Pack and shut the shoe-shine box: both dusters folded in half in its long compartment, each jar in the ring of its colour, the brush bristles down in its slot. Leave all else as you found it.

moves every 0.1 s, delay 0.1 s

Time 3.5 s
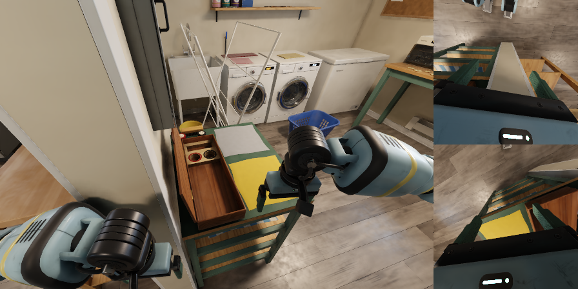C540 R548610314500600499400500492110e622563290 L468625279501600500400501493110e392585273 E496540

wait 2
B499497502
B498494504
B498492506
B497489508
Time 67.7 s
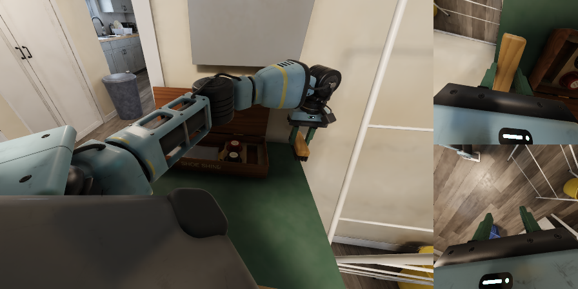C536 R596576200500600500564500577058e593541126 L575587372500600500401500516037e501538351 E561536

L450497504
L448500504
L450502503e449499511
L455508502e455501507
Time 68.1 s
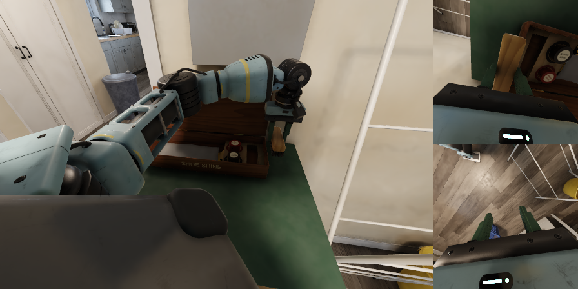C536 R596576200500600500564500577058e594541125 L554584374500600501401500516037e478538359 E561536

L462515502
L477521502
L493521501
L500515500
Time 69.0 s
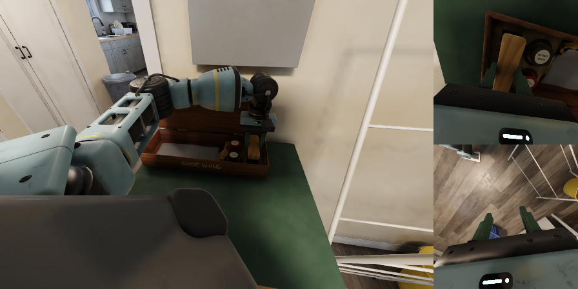C536 R596576200500600500564500577058e594541126 L538594375500600500401500516037e462541361 E561536

L500505500
L500511499
L500514499
L500513500
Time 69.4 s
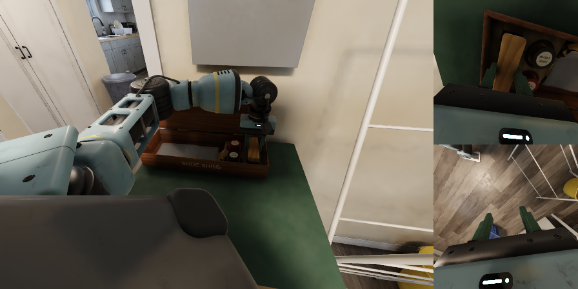C536 R596576200500600500564500577058e594541126 L538598374500600500401500516037e462543361 E561536

L500511501
L500510500
L500506500
L500503500
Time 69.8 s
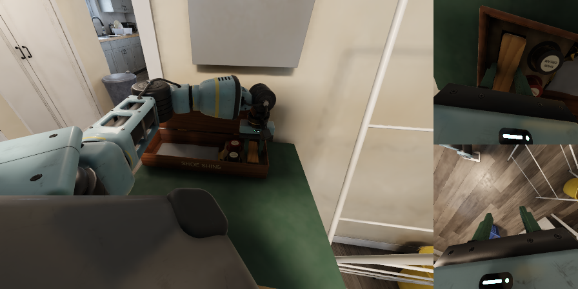C536 R596576200500600500564500577058e594541126 L538602374500600500401500516037e462544361 E561536

hold
hold
hold
L500500500500500500510
hold
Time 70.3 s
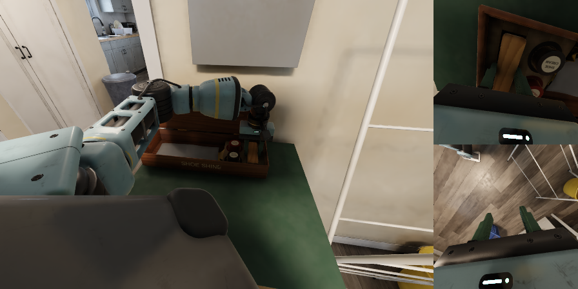C536 R596576200500600500564500577058e594541126 L538602375500600500401500516043e462544361 E561536

hold
hold
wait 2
L500486500
L500471500
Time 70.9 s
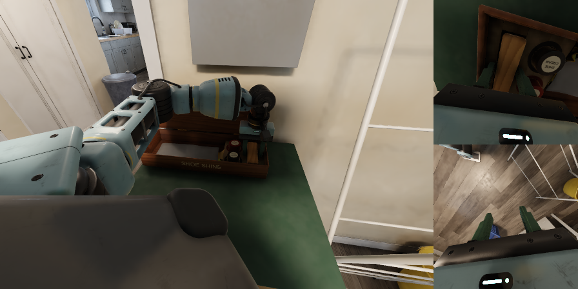C536 R596576200500600500564500577058e594541126 L538602375500600500401500516047e462544361 E561536

L496463502503500499500
L490462504508500499519
L481463509516500498500
L473465513523500497500e467491497
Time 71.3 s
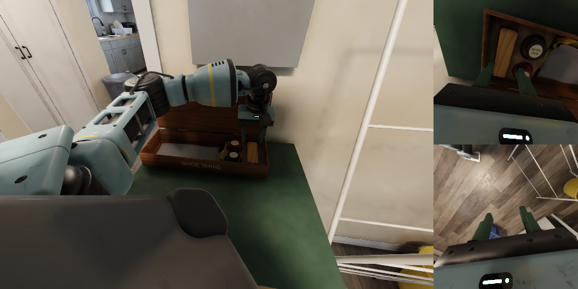C536 R596576200500600500564500577058e594541126 L535586376502600509401500516057e459540361 E561536

L468467515526500496500e462494495
L467467516527500496500
L467468518526499496500
L467466521526499496500
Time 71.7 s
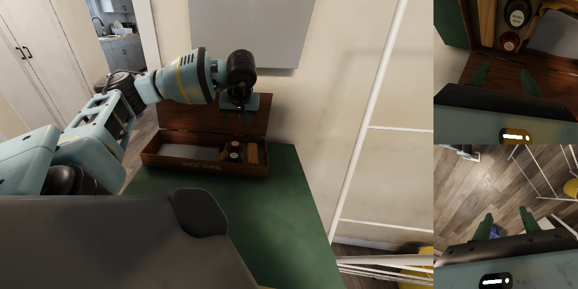C536 R596577200500600500564500577058e594542126 L520570384509585552401501515066e439539358 E561536

L466464525527500497500
L467464528526500497500
L469466530523500497500
L471468531520500497500
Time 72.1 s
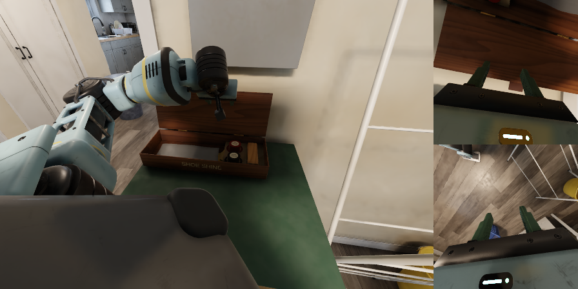C536 R596577200500600500564500577058e594542126 L507556394512562577401500515066e427542354 E561536

L478476525515500498500
L486484518510500498500
L494491510506500499500
L498497504
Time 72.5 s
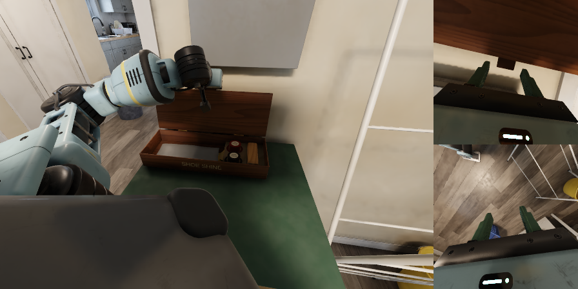C536 R596577200500600500564500577058e594542125 L498546404514545588401501516066e417545349 E561536

hold
hold
hold
L501504508500499500500
L502507516
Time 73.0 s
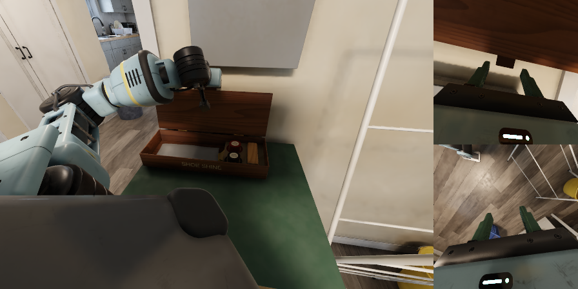C536 R596577200500600500564500577058e594542126 L498546405514544589401500516066e417545349 E561536

L503508517
L502507513
L501504508
hold
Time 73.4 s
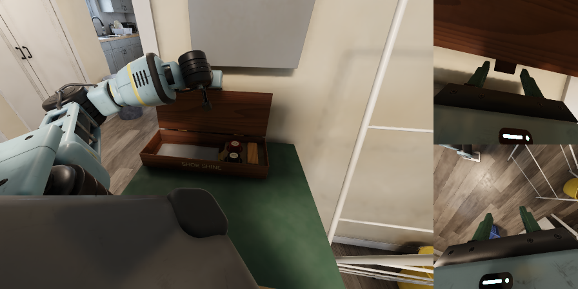C536 R596577200500600500564500577058e594542125 L499549411513544589401500515066e418545349 E561536

hold
L500500500500500500475
hold
hold
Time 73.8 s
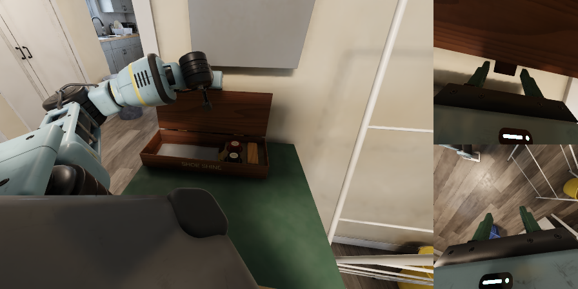C536 R596577200500600500564500577058e594542126 L499549412513544589401500515061e418545349 E561536

hold
hold
hold
L496499486496500501496
L494498471492500501500
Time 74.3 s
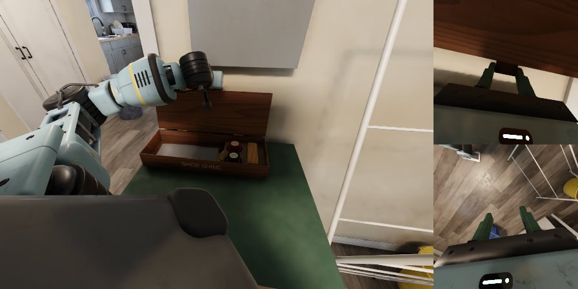C536 R596577200500600500564500577058e593542126 L499549412514544589401500515044e418545349 E561536

L493501461488499501500
L492505456486499502500e500502501
L492511455486499502500e499503500
L493516456486499502507e498501499
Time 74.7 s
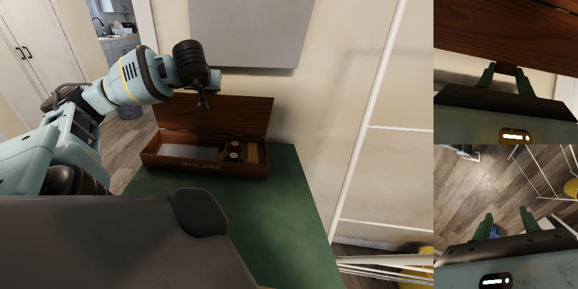C536 R596576200500600500564500577058e593542126 L496550394512559579401500515044e417545349 E561536

L493522458484500502505e497500499
L493527460482500502500e497502499
L494531462481500503500e497502499
L494533465480500503500e497502497
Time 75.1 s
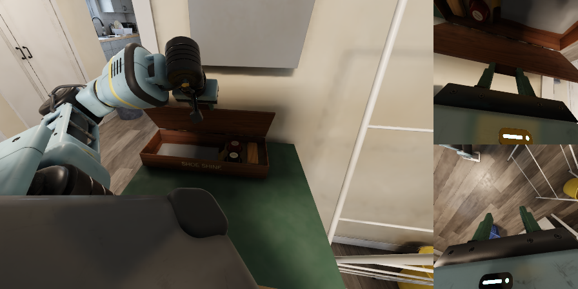C536 R596576200500600500564500577058e594542126 L494558378510574566401500515044e416545349 E561536

L495536468481500503500e496503496
L496538471483499502500e494505495
L496542475484499502500e493504495
L497542480485500502500e492504494
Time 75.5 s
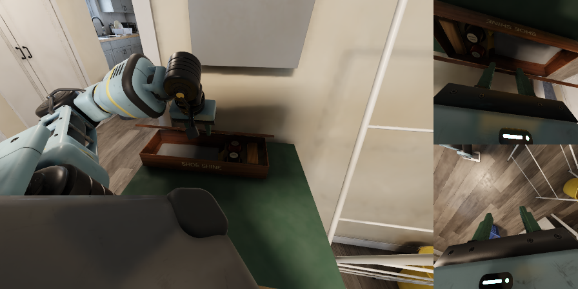C536 R596576200500600500564500577058e594542126 L492573363507589544401500515044e414547347 E561536

L498538486488500502500e495503496
L499533492492499502500
L499524496495499501500
L500517498496499501500
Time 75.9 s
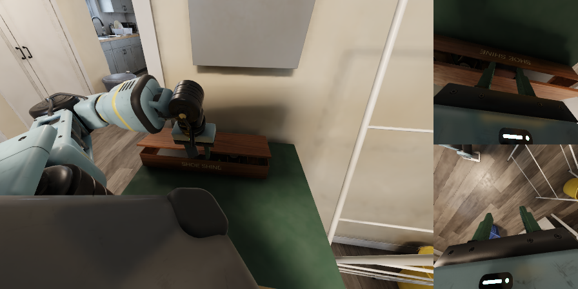C536 R596577200500600500564500577058e594542126 L491591357505596527401500515044e411548345 E561536

L500514499497499501507
L500513500498499501505
hold
L500502501
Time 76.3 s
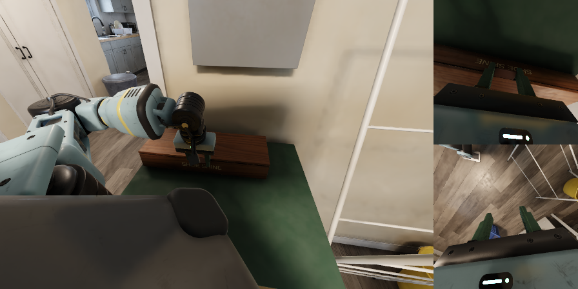C536 R596577200500600500564500577058e594542126 L491597356504597524401500515044e411548345 E561536

hold
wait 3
L500501501500500500516
hold
hold
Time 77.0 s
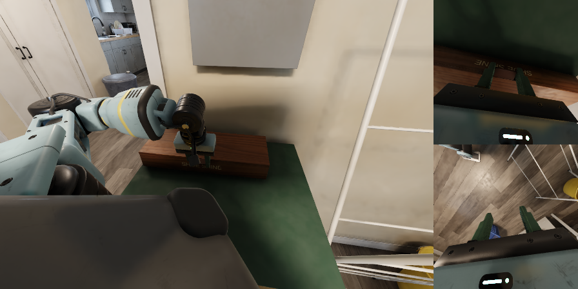C536 R596577200500600500564500577058e594542126 L491597356504597524401500515052e411548345 E561536

hold
L500492498
L501480495
L510473489497500497520
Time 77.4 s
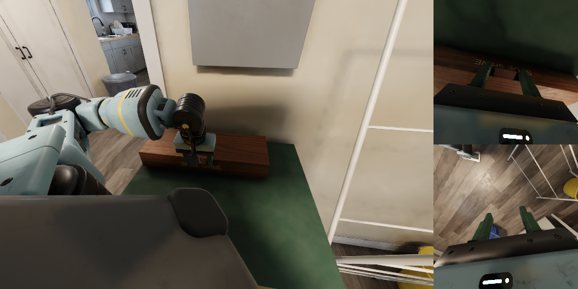C536 R596577200500600500564500577058e594542126 L491596356504597524401500515060e411548345 E561536

L523475480492501493500
L533479473489501491500
L538484470487501489500
L539486470487502488500
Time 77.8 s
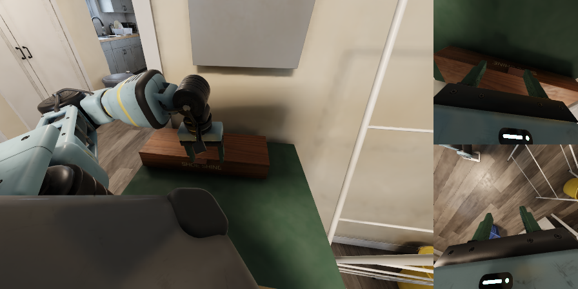C536 R596577200500600500564500577058e594542126 L502584346515598511402513515080e419545350 E561536

L539487471487502488500
L534489474488502490500
L526491480491501492500
L516495488495500495500
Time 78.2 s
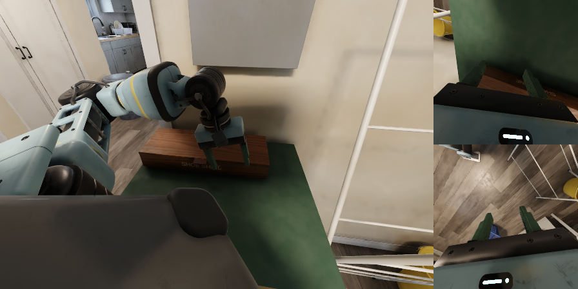C536 R596577200500600500564500577058e594542126 L516580335529596494405529514080e426543353 E561536

L506498495
L501500499499500499500
hold
hold
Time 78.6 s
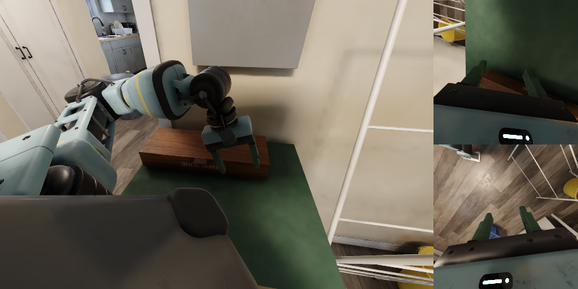C536 R596577200500600500564500577058e594542126 L520578332533594490407534513080e428542354 E561536

hold
hold
hold
hold
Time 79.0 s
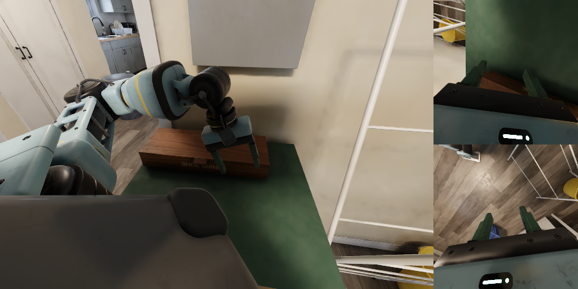C536 R596577200500600500564500577058e594542126 L520578332533594490407534513080e428542354 E561536

hold
hold
hold
hold
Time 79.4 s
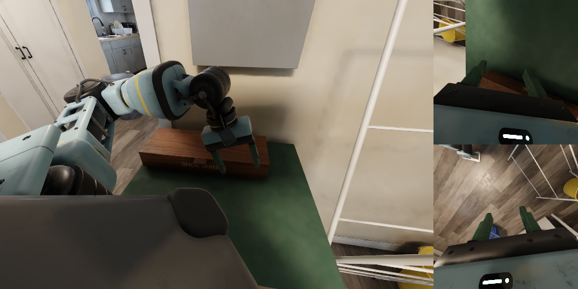C536 R596577200500600500564500577058e594542126 L520578332533594490407534513080e428542354 E561536

done
